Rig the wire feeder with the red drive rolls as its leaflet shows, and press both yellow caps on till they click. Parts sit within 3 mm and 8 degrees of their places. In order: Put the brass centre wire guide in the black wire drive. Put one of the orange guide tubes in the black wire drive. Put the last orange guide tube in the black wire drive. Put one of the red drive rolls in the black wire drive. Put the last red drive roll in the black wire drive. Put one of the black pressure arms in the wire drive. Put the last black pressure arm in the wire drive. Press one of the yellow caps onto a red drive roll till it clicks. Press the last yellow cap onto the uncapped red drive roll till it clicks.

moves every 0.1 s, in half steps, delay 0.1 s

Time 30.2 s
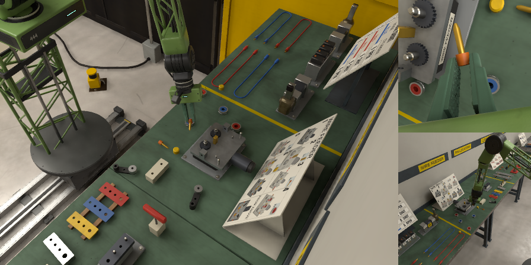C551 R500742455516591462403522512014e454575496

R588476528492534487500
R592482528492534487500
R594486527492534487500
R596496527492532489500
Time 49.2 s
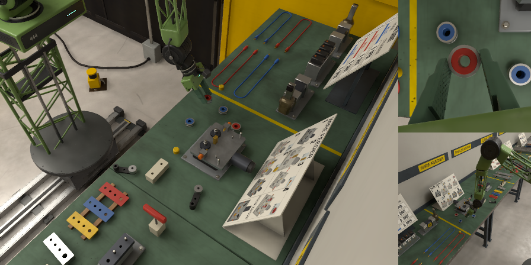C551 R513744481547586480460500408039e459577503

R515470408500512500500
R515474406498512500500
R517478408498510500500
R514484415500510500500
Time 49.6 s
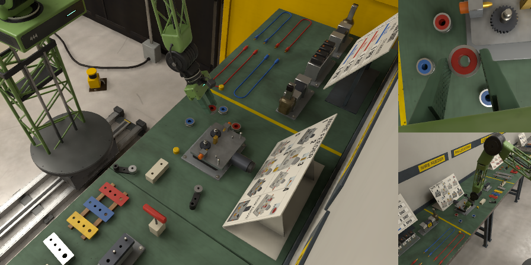C551 R516739463545586476453500412039e453575493

R512492423500508500500
R509506444500506498500
R507514466
R504508485
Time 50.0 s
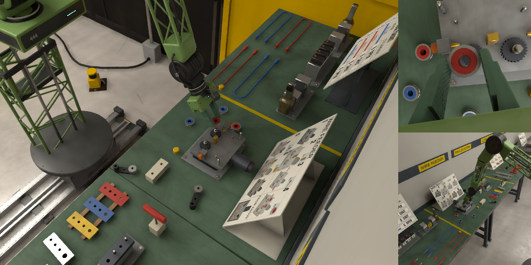C551 R518739448544586474449501414039e451579486

hold
hold
hold
R500506502500500502500
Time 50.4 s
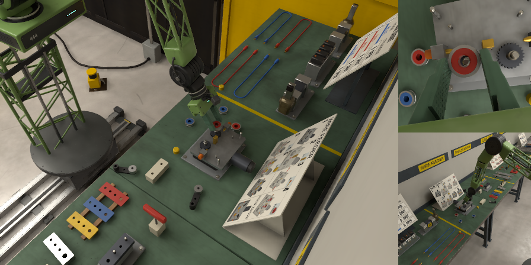C551 R519740447544586474449500414039e451579486

R498514502
R500516502500500502500
R500516500
R500518500
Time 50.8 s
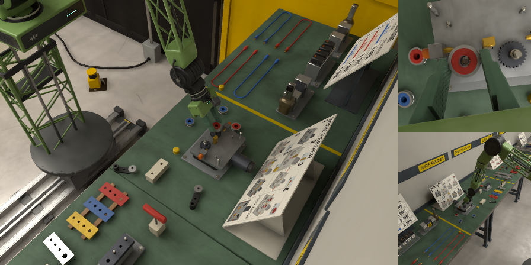C551 R519742447543587474448500414039e453582485

R500522500
R500522500
R500520500
R500514500
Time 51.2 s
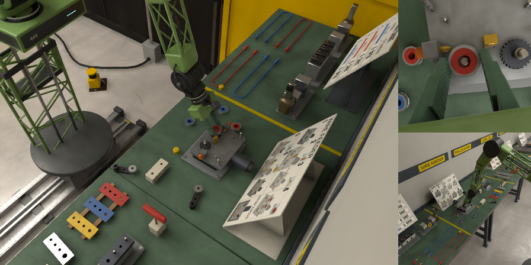C551 R519747447543587474448500414039e455586484

hold
hold
R500502500500500500515
R500502500500500500507
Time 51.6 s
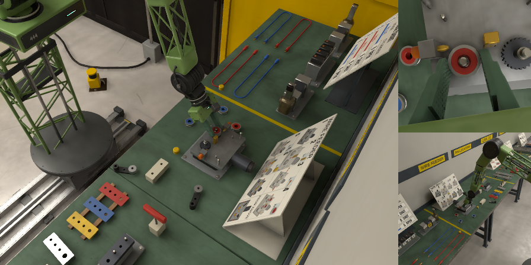C551 R519748447543587474448500414039e455586484

hold
hold
hold
hold
R500468500
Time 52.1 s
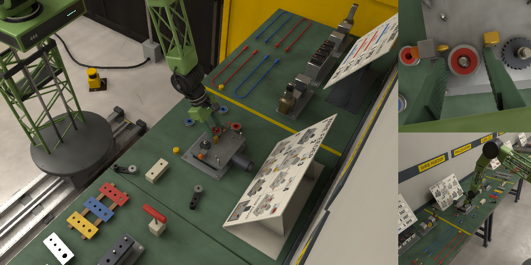C551 R519749447543587474448500414046e455586484

R503438504500502500506
R512432522500504498500
R525444542500506498500
R538458557498510498500
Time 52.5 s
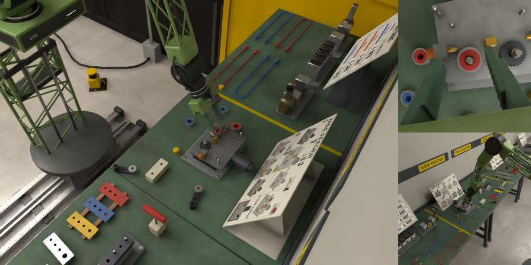C551 R521737450543586473447500415052e452576491

R543472566498512498500
R547500565498512498500
R546526559497512496500
R538552544497512496500
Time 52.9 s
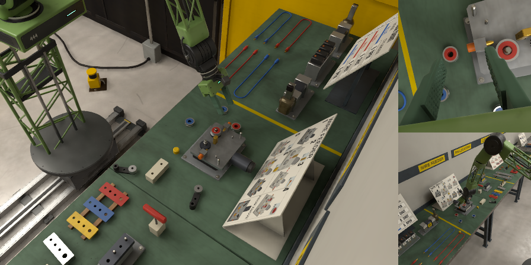C551 R530733464542585468439500420052e459576505

R531572527497512496500
R522576511497510496500
R513566504497508496500
R506550499498506498500
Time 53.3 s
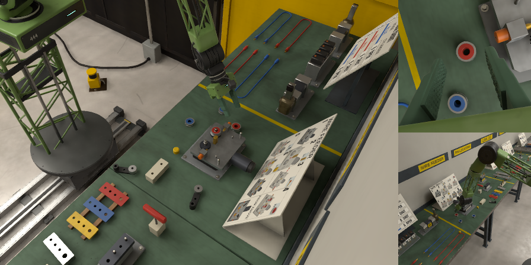C551 R536749470541583463433500426052e468591508

R504534499
R504516499
R500504500
hold
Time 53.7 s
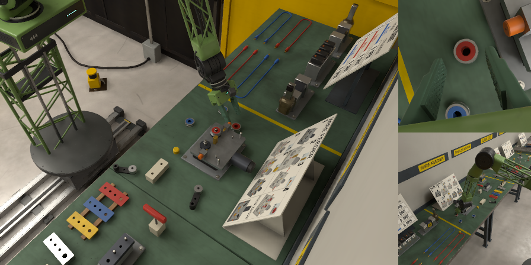C551 R537755469541583462431500427052e470595508

hold
R507516493
R514532488
R514538488
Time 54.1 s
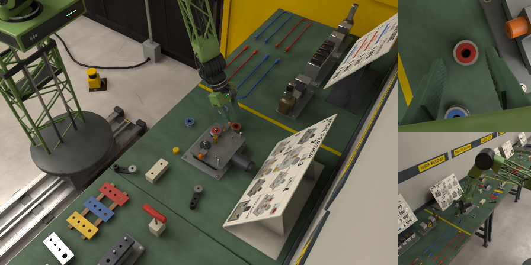C551 R539758468540583462432500427052e472599507

R509530490
R505526493
R505524495
R502514498
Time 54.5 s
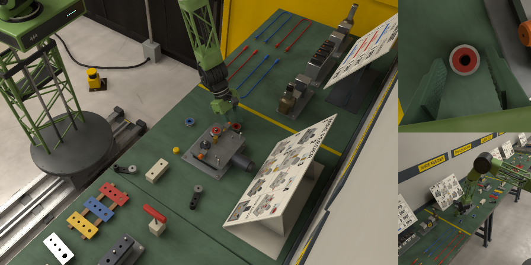C551 R540765466541583462432500427052e474605505

R500504500
hold
R500500500500500500460
R500500500500500500460
R500500500500500500460
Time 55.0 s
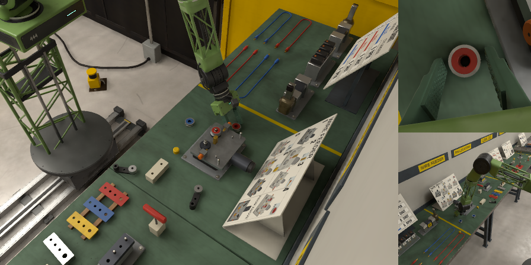C551 R540765466541583462431500427044e474605505

R500500500500500500460
hold
hold
hold
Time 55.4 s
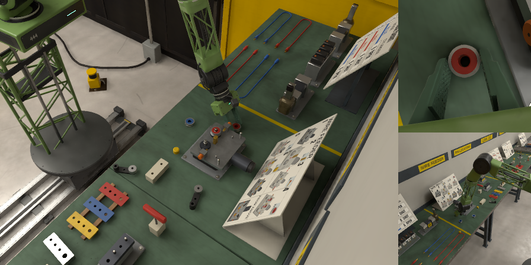C551 R540765466541583462431500427039e474605505

hold
R500480500
R500458500
R498436498497500494500
R499420496496500488500
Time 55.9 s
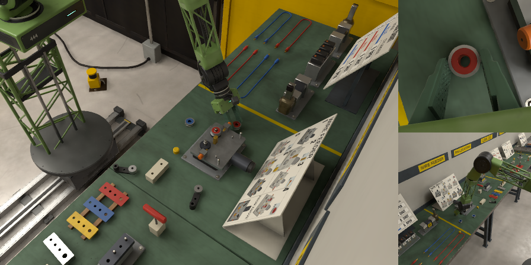C551 R540759466541583461432500427039e471599506

R497404492494500487500
R496392488494500487500
R489392484494498487500
R482396477494498487500
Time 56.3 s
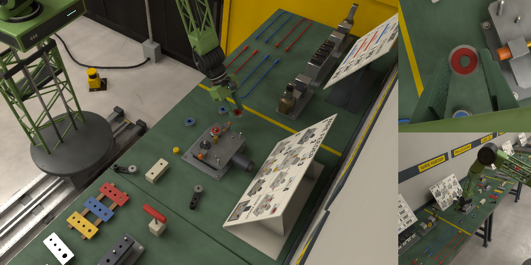C551 R540737464549576458432504427039e463581507

R474402466494498489500
R465412457494498491500
R448434444495500497500
R438458433498500502500
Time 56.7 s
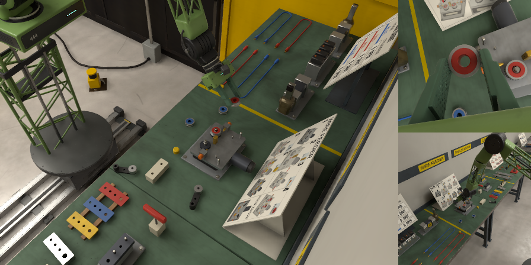C551 R532717456556570456434506426039e451566502

R433490428501498508500
R430522430504498512500
R437554439506498513500
R447574448509500515500
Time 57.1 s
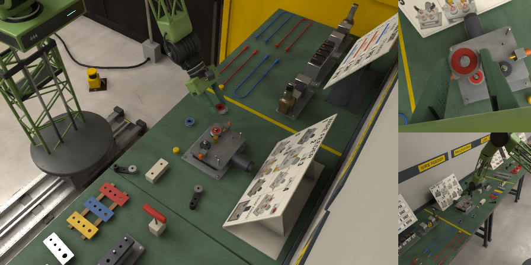C551 R516719439551576458434502425039e443566489

R461584462509500515500
R472582476506498513500
R484566488506500509500
R491544495503500506500
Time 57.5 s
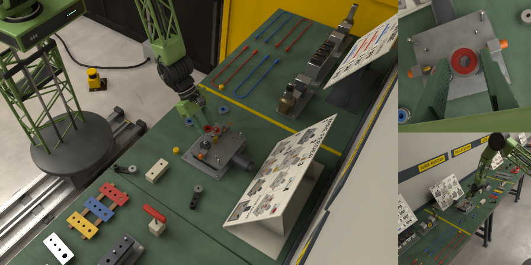C551 R509735433544582462435500424039e446577480

R496522499
hold
hold
hold
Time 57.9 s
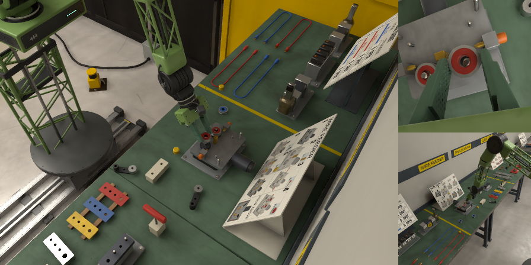C551 R509739433542583463435500424039e447579479

R500506502502500500500
R500514500502500502500
R500516500
R500516500
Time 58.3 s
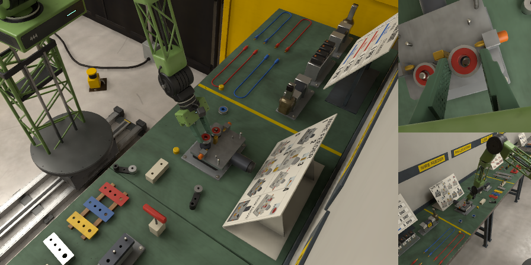C551 R509742433542584464435500424039e448581478

R500518500
R500522500
R500522500
R500520500
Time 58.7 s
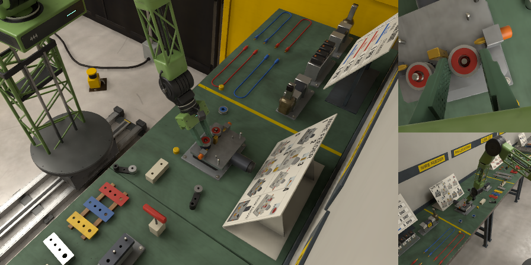C551 R509747433542584464435500424039e450585477

R500514500
hold
hold
R500502500500500500515
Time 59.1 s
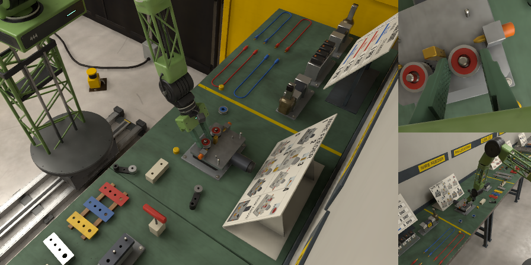C551 R509748433542583464435500424039e450586476

R500502500500500500507
R500500500
hold
hold
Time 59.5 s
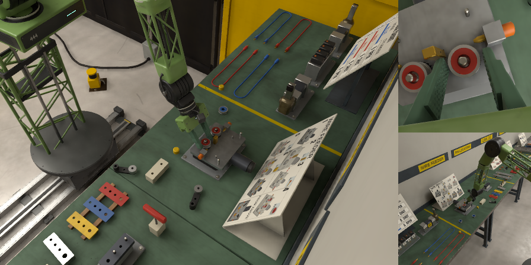C551 R509748433542583464435500424046e450586476

hold
R500472500
R496448499500502500488
R466454493500514500500
R439480488500526500500
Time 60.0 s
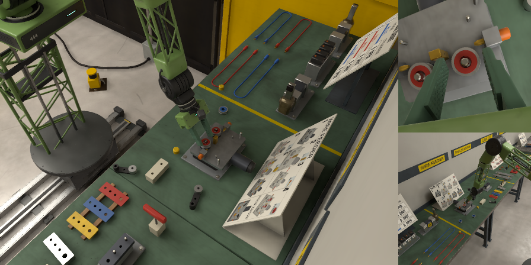C551 R507741433541583463433500426039e447579478

R427496486500532500500
R427498486500534500500
R431502485500536500500
R433506485498536500500
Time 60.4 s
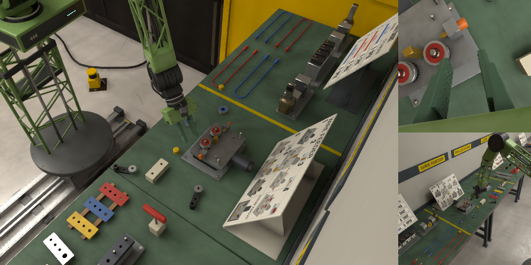C551 R492740429531583454417501444034e444576477

R435506486498536502500
R437506488500536502500
R438508490500536500500
R440508490500536500500
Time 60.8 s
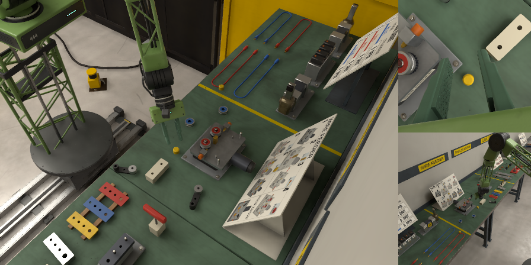C551 R477741427518583447405500469034e443576476

R442508489498536502500
R442508491498536502500
R442508491500536500500
R442508489500536500500
